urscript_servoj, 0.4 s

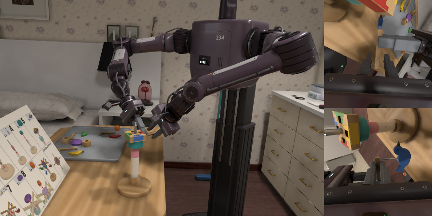R joints 78 55 -101 107 -37 16 142, 444 -63 177, 0 71 -71, 0 -71 -71, 9. L joints 88 37 -116 111 -23 5 160, 403 -52 177, -1 -70 -71, 1 -71 70, 26. Torso joints 800. Base. Camera 1032 650 520, -67 -70 -25, -73 68 4
servoj([1.3549, 0.9667, -1.7555, 1.8757, -0.6511, 0.2811, 2.4749]) # right
rq_move(235) # right
servoj([1.5441, 0.6473, -2.0328, 1.9439, -0.3942, 0.0864, 2.7956]) # left
rq_move(195) # left
set_torso([0.800])
set_base([0.000, 0.000, 0.0000])

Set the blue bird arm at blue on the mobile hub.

servoj([1.3543, 0.9681, -1.7559, 1.8779, -0.6498, 0.2784, 2.4723]) # right
rq_move(255) # right
servoj([1.5426, 0.6477, -2.0331, 1.9425, -0.3934, 0.0859, 2.7944]) # left
rq_move(255) # left
set_base([0.000, 0.000, 0.0001])
